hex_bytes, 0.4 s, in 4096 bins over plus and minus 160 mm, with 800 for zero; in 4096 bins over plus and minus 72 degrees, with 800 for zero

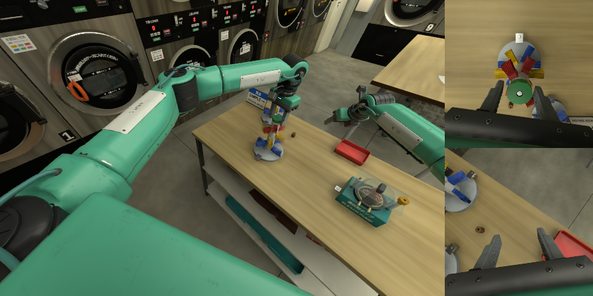R 515 504 600, 0 84 55, 100 1 -1, 62. L 228 447 556, 0 100 0, -55 0 84, 51. Base. Camera 651, 0 75 66, 100 0 0

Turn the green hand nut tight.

8008008008008008006FA8028048018007FC58F88E800800800
